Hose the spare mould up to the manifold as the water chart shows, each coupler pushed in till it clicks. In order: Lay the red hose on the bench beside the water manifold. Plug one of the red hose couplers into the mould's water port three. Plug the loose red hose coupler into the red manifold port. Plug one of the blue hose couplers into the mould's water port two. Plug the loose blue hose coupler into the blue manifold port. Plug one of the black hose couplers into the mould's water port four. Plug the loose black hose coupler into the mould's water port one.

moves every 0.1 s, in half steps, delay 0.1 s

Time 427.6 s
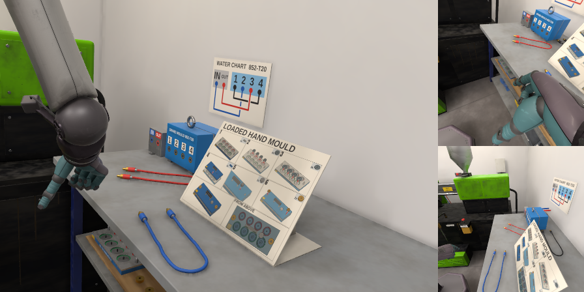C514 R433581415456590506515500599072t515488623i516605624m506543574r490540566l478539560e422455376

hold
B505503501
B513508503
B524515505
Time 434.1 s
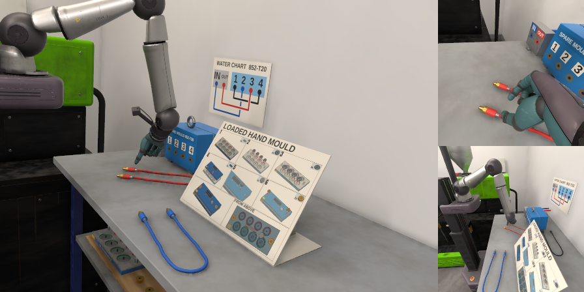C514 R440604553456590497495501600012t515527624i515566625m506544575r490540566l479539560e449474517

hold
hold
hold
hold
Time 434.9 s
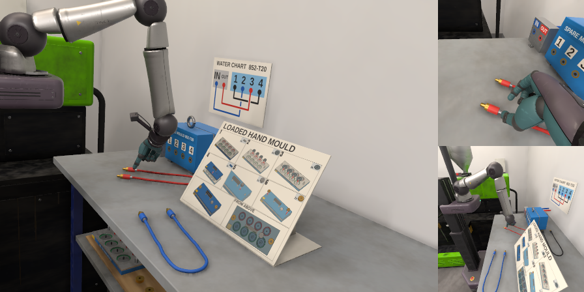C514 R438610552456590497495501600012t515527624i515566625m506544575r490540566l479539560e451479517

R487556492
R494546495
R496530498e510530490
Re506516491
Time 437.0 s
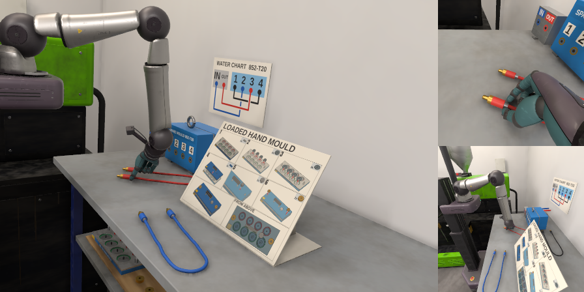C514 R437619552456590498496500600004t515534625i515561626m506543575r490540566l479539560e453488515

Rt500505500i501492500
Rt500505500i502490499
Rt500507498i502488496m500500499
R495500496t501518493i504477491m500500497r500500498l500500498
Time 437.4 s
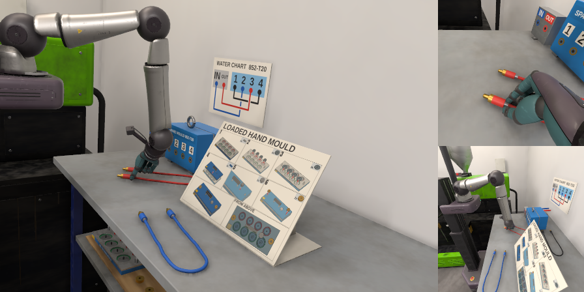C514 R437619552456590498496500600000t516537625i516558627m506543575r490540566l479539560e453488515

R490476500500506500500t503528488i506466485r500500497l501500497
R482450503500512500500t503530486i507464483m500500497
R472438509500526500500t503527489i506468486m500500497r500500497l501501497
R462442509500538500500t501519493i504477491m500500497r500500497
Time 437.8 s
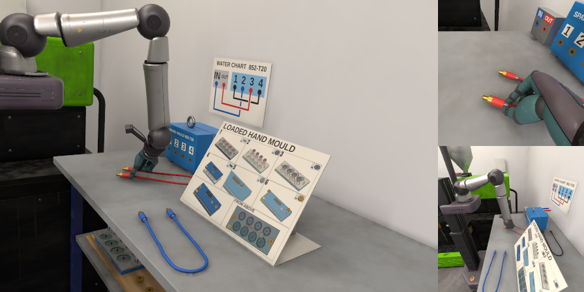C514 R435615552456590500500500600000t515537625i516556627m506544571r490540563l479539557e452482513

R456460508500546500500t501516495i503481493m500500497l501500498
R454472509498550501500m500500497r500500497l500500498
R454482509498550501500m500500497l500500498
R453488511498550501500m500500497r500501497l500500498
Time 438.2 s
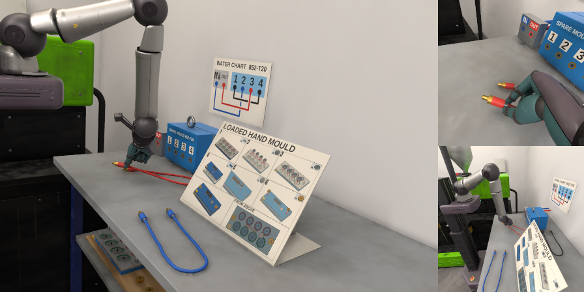C514 R428608555457590512528500596000t515537625i516557627m506544567r490540559l479540554e453478501

R453490511498550501500m500500497l500501498
R455492514498552501500
R459494518500552500500m500501498r500501498
R461496524499552498500
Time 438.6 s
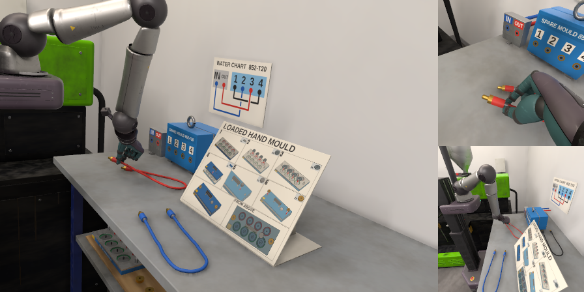C514 R422607558460589522550501587000t515537625i516557627m506544564r490541557l478541552e454481500

R464496529499552498500r500501499l500501499
R466496535497552500500t501519493i504477491r499502499
R467496540497552500500t502521492i505474490
R466496545497552500500t502524490i505472488
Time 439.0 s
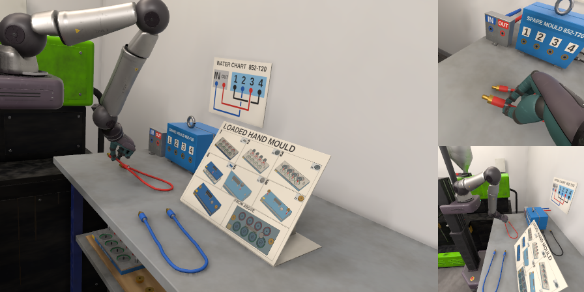C514 R417606563468589532572501569000t516537625i516557627m506545563r490543556l478542551e453485512

R466496548499552498500t501516494i503479492m500501499
R467496550500552500500t501519493i504477491
R469494551500552500500t501522492i503474490
R471494552500552500500t500520493i500477491
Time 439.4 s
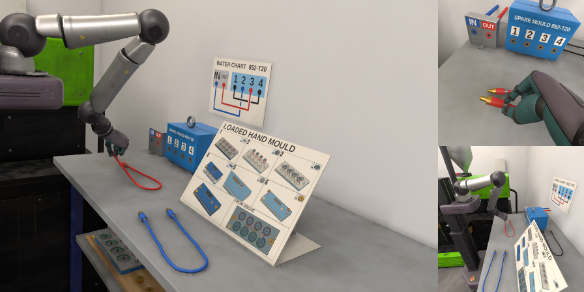C514 R412605572478589539589501546000t517537625i519556627m506546562r490543556l478542551e451492525

R474496552499552498500t501516494i502481493
R475496554500552500500t501519494i503480493
R479496556500552500500t502518494i503482493
R482496559500552500500t500520493i499481493e474558555
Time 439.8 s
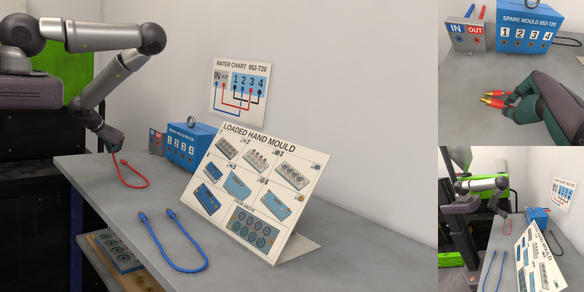C514 R409605581490589544598501519000t516535626i523553626m506546562r490543556l478542551e448501535

R487496560500552500500t501519494i496484494e470554553
R489498561500552500500e470552550
R493498560500552500500e466552548
R495498564500552500500e467548545
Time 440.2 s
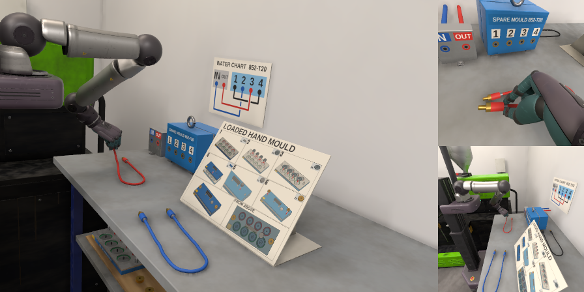C514 R407604591503589545600501490000t511536625i518554626m506546562r490543556l478542551e443509544

R499498566500552500500e465544544
R505498566500550500500e461540544
R511498567500550500500e461536542
R518500567500550503500e465536534
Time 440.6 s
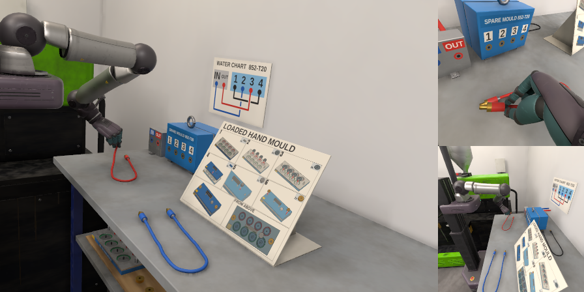C514 R408604602516590542593501463000t511535625i517554626m506546562r490543556l478542551e437516551

R525502566501552504500
R534504565502552506500
R545504564500550507500
R557506562502550509500
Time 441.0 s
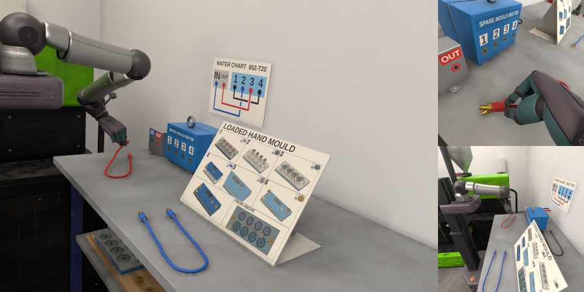C514 R412605613525590536579503438000t511535625i517554626m506546562r490543556l478542551e432521555

R567508555501544512500
R569508545502538513500t506521493i503480492
R552506529502526509500t506524491i503477490
Rt506518494i503483494
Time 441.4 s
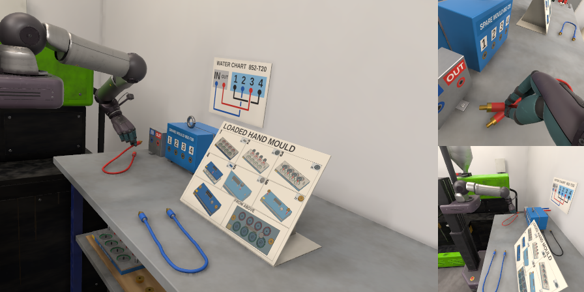C514 R423607621527592530561508421000t510536625i516554626m506546562r490543556l478542551e429523557

R510500503501506502500
hold
hold
hold
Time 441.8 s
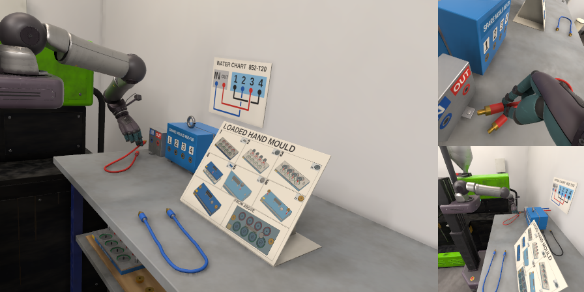C514 R425607623527592529558509419000t513536625i525551626m506546562r490543556l478542551e429524557

hold
hold
R502498496
hold
hold
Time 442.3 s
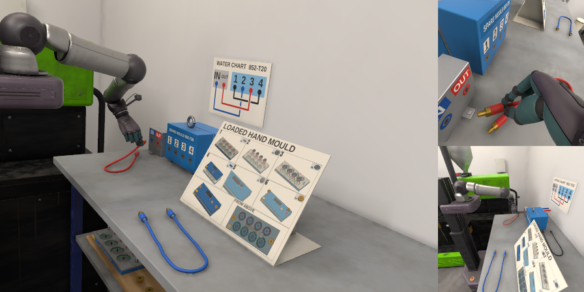C514 R425607622527592529558509419000t512537625i525551626m506546562r490543556l478542551e429524557

hold
hold
R504484472500504497500
R509470446498508494500
R518456414498512491500e545456463
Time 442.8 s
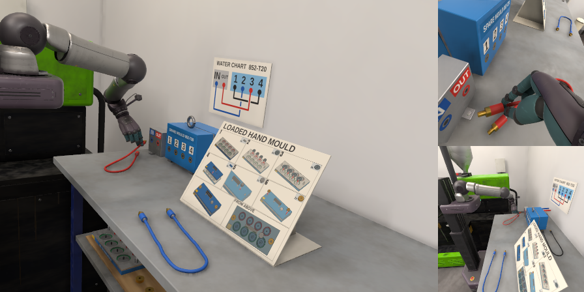C514 R425606621528592529557508418000t512537625i525551626m506546562r490543556l478542551e431523555

R528452394497516492500e546428465
R541458382497520492500e549410458
R553468377495524494500t505520493i495484493e547416452
R563482380495526496500t505523492i495481492
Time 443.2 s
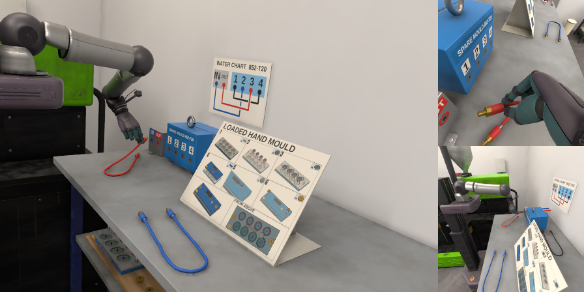C514 R430600605534591525550505414000t512537625i525551626m506546562r490543556l478542551e439511549

R562496396496526498500t506525490i498477489
R529516456498518501500t509523492i503477490
R491532524502506503500t508518494i502483493m500499501r500499501l501500501
R459540581504496505500t508513497i501489496m500499502r500499502
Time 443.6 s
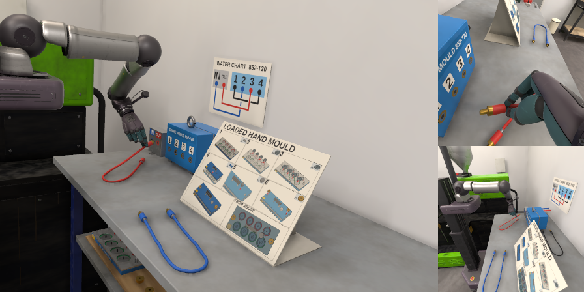C514 R439600591538591519539503408000t508537625i518551626m506546562r490543556l478542551e443508543

R446538608504488505500t507511498i500491497m500499503r500499503l501499502
R446528618502484506500t506511497m500499503
R449516616502480506500m500499503r500499502l500499502
R458506604504480505500m500499503r500499502l500499502
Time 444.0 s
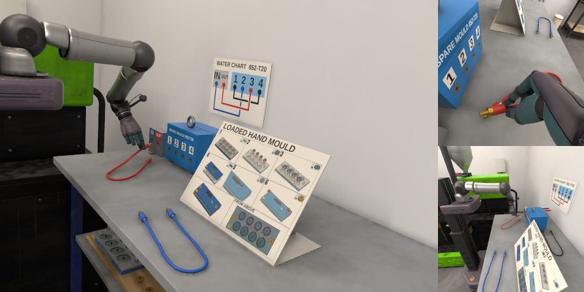C514 R431606608534591522544506410000t508536625i518552626m506544566r490542559l479541553e433514556

R468500587502482503500t508512497r500499502
R479498556m500500502r500500502l501500502
R490496530501492502500l501500501
hold
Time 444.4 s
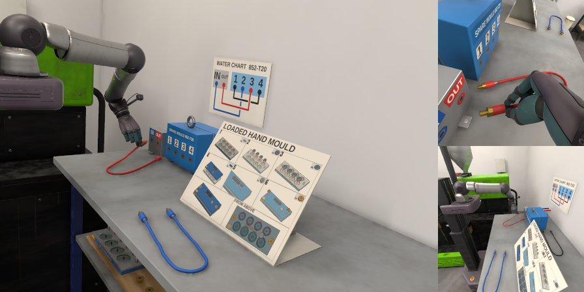C514 R426606622530592526552507415000t508536625i518552626m506543568r490541561l478540555e426515562

Rr500500499l500500499
R499498498m500500499
hold
hold
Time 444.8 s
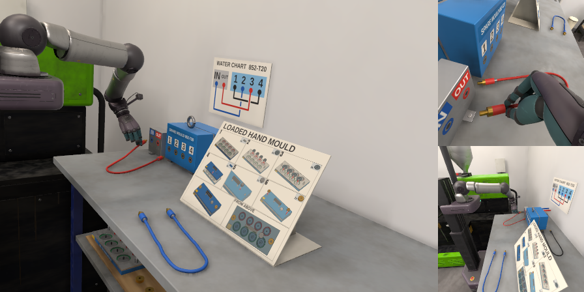C514 R425606623529592527553508415000t508536625i518552626m506544568r490541560l478540555e426515562

hold
hold
R491510474e508512491
R484524452
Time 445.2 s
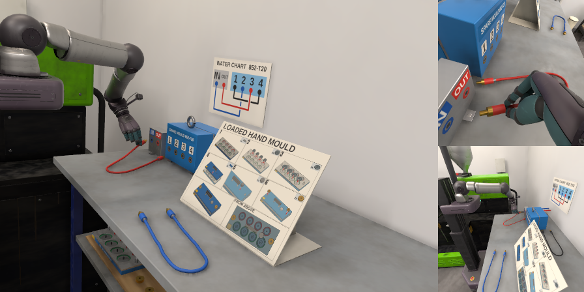C514 R425606623529592527553508415000t508536625i518552626m506544568r490541560l478540555e426515562

R476540435
R475548431
R477550442
R482544456
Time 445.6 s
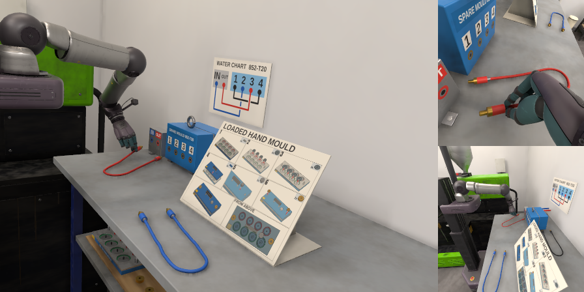C514 R421613613529592527553508415000t508536625i518552626m506544568r490541560l478540555e429519559

R488530471
hold
hold
hold
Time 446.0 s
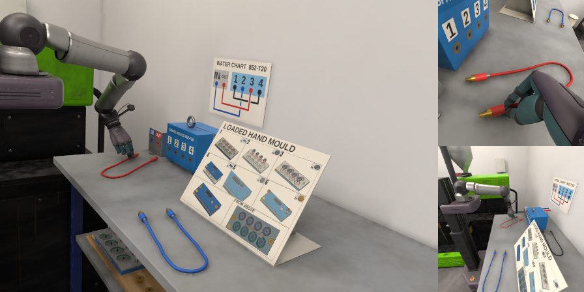C514 R420617610529592527553508415000t508536625i518552626m506544568r490541560l478540555e429521558

hold
Ri500491497
Rt507505499i499498499m500500501r500500501l501500501
Rt507493500i498512501m500500504r500500502l501499502
Rt507485500i498522500m500500506r500500504l501499504
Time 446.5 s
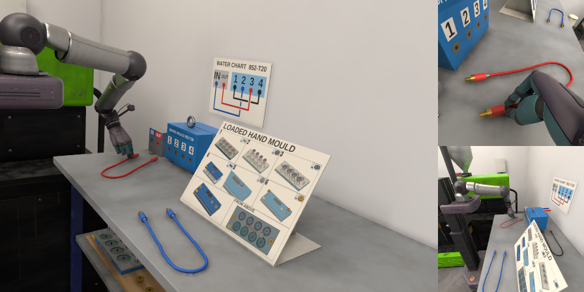C514 R420617610529592527553508415000t509534625i517552626m506543569r490541561l479540556e429521558

Rt506484499i498527500r500501503l500499504
Ri499518498r500500502l500500502
Ri499507498r500500502l500500501
Rt500499500i500499499
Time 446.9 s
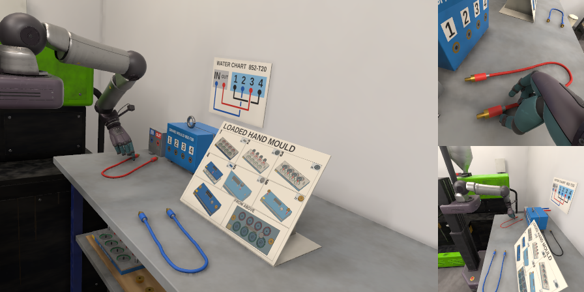C514 R420617610529592527553508415026t515519624i515576625m506544574r490541564l478539559e429521558

Ri500498500r500499501
Rr500499501
R500494497
R500468497
R504440495502496499500
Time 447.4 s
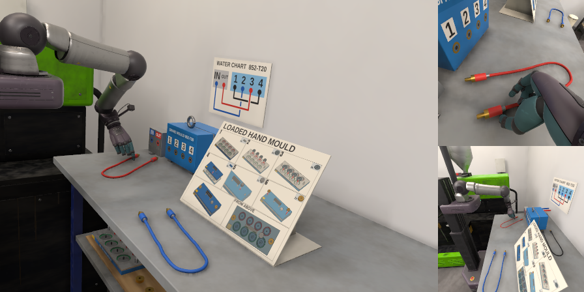C514 R420616610529592527553508415025t515519624i515575625m506543574r490540566l479539559e429520558

R509420488500484497500
R517416480501468494500
R522428473501458494500e543432460
R527444470500452493500
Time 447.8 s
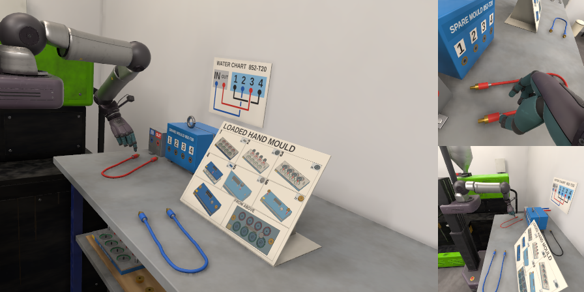C514 R422604608527591531564507423025t515519624i515574625m506543574r490540566l479539559e435510554

R529458468500450493500
R530466470500450493500
R533474470500450493500
R537482472500450493500
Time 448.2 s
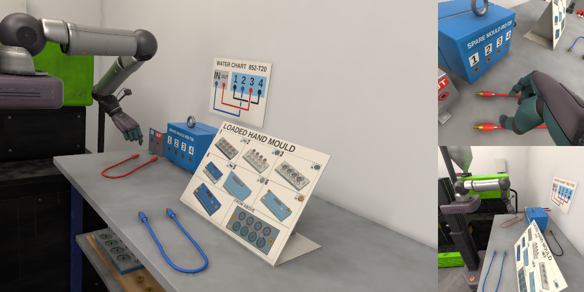C514 R427598604521590537582504443025t515519624i515574625m506543574r490540566l479539559e440500547

R549504478500454493500
R562526486501458494500
R565550496500472497500
R561560504500484497500e516534481
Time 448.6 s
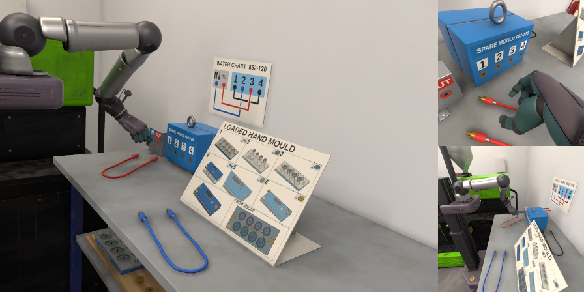C514 R435601602515590542593501464025t515519624i515574625m506543574r490540566l479539559e444496540

R542550506e510536490
Re505526496
hold
hold
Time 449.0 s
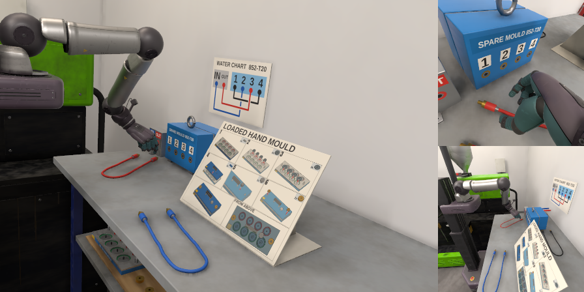C514 R440607603514590542594500467025t515519624i515574625m506543574r490540566l479539559e445501539

hold
hold
R504514509t500505500i500495500
R509532518
R510548523501498502500i500495500
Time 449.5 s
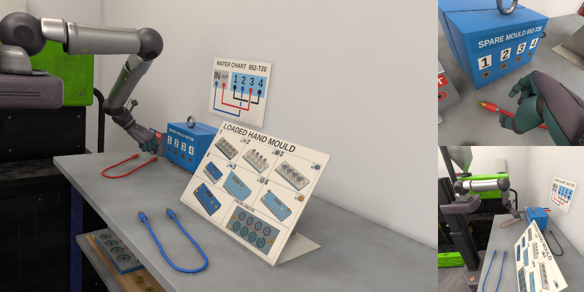C514 R441609604515590542594500467020t515522624i515571626m506543574r490540566l479539559e445503540

R508554521t500504500i500495500
R505552514i500495500
R502544506t500504500i500495500
R501530502t500504500i500495500
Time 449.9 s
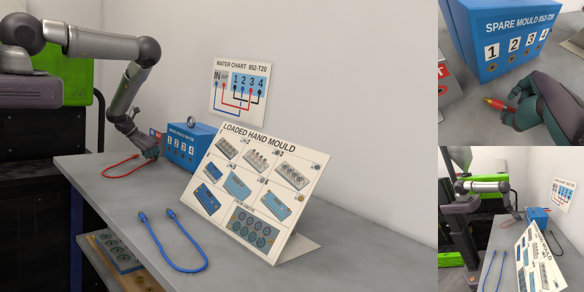C514 R442618607513590542595501468014t516526624i515566626m506543574r490540566l479539559e443509543

Rt499504500i500495500
Rt499504500i500494500
Rt499504500i500494500
Rt500504500i501493500
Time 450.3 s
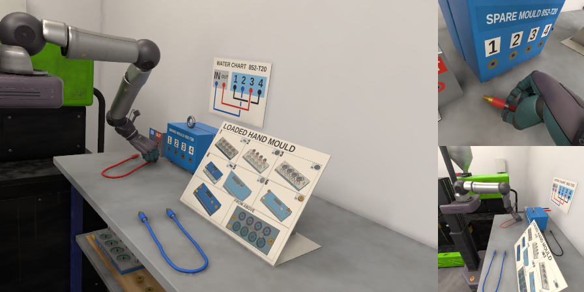C514 R443619607514589543595501467007t515531624i515561626m506544574r490540566l479539559e443510543

Rt500504500i501492499
Rt500505500i501492499
Ri501493499
Rt500506498i501492497
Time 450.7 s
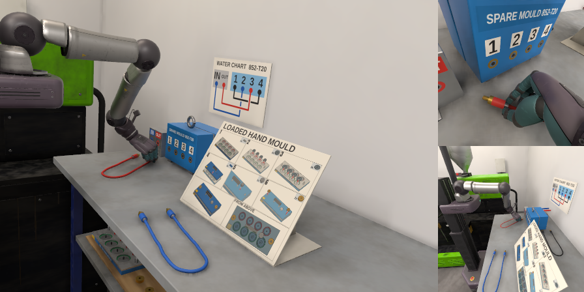C514 R442619607514589543595501468001t515534625i516556626m506544574r490540566l479539559e443510543

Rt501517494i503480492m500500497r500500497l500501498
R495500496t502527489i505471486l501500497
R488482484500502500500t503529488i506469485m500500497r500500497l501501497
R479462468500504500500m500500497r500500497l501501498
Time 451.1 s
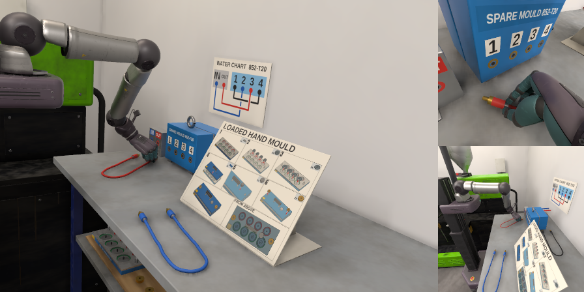C514 R442619607514590542595501467000t516535624i516555626m506544571r490540563l479539557e443510543

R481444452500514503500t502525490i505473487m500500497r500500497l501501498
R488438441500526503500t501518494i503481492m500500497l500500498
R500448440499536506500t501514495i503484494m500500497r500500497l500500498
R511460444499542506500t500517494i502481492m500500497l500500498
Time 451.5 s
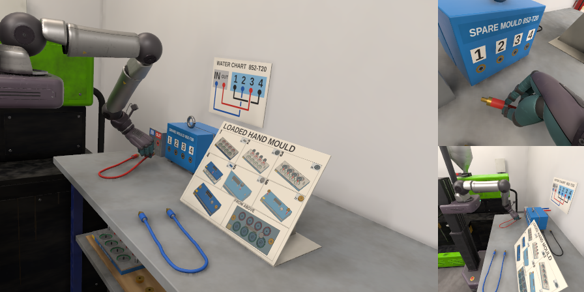C514 R440610599517590541590502457000t517535625i520554626m506544568r490540560l479540554e445504540

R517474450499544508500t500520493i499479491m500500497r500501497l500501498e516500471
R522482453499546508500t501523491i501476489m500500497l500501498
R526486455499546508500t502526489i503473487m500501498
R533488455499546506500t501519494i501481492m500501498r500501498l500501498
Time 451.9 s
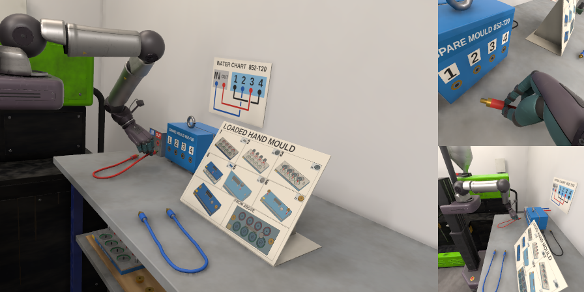C514 R443607591523591535577506436000t516535625i518554626m506544564r490541557l478541552e448503535

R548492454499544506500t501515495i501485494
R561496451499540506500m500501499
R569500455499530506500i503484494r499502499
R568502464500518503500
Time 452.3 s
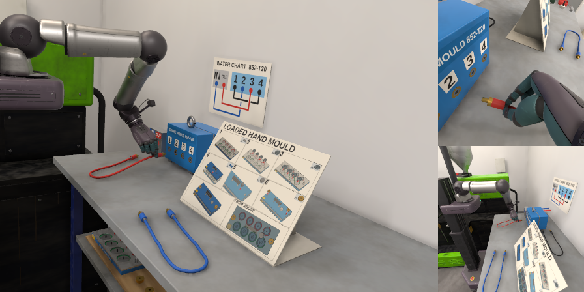C514 R452606584527592529561508421000t515534625i516554626m506545563r490542556l478542550e451503529

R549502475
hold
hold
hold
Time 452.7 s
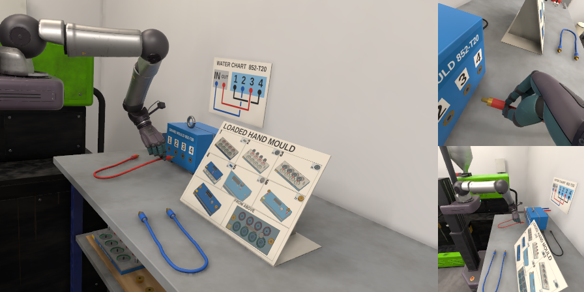C514 R458607581527592528558508419000t515534625i517554626m506545563r490543555l478542550e452503526

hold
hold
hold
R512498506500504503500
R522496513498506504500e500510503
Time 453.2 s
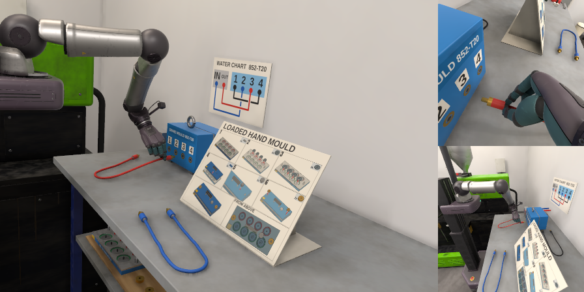C514 R459607581527592528557508418000t515534625i517554626m506545563r490543555l478542550e452503526

R532494519496508505500e500510503
R533494518495508506500
R524496512
hold
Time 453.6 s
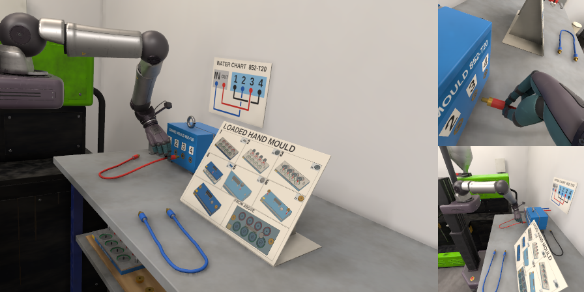C514 R464606584526593525554507416000t515534625i517554626m506545563r490543555l478542550e452504526

hold
hold
hold
R500498497
